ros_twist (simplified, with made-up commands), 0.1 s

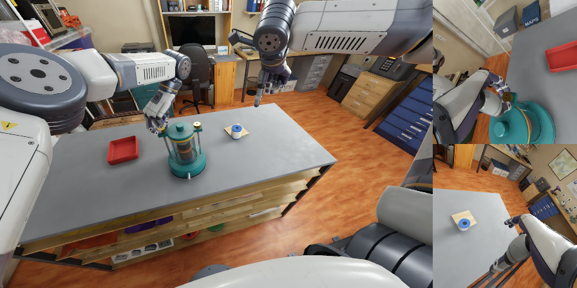R 535 -301 332, 0 0 -100, 65 -76 0, 96, tips 15 -12 123, 24 105 124, 6 106 125, -10 40 66, -21 39 60. L 588 66 230, 1 0 -100, 55 -83 0, 17, tips 15 -31 124, 24 -64 125, 6 -63 124, -10 -43 56, -22 -42 51. Base. Camera 128 -22 569, 68 -18 -71, -26 -97 0

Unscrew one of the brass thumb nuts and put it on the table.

right_twist: {linear: {x: 0.000, y: 0.000, z: 0.000}, angular: {x: 0.00, y: 0.00, z: 0.00}}
right_gripper: {position: 0.096}
right_thumb: {thumb_x: 0.000, thumb_y: 0.000, thumb_z: 0.000}
right_index: {index_x: 0.000, index_y: 0.000, index_z: 0.000}
right_middle: {middle_x: 0.000, middle_y: 0.000, middle_z: 0.000}
right_ring: {ring_x: 0.000, ring_y: 0.000, ring_z: 0.000}
right_little: {little_x: 0.000, little_y: 0.000, little_z: 0.000}
left_twist: {linear: {x: 0.000, y: 0.000, z: 0.000}, angular: {x: 0.01, y: 0.00, z: -0.38}}
left_gripper: {position: 0.018}
left_thumb: {thumb_x: -0.010, thumb_y: 0.066, thumb_z: 0.011}
left_index: {index_x: 0.003, index_y: -0.043, index_z: 0.006}
left_middle: {middle_x: 0.002, middle_y: -0.036, middle_z: 0.006}
left_ring: {ring_x: 0.000, ring_y: 0.000, ring_z: 0.000}
left_little: {little_x: 0.000, little_y: 0.000, little_z: 0.000}
cmd_vel: {linear: {x: 0.000, y: 0.000}, angular: {z: 0.00}}
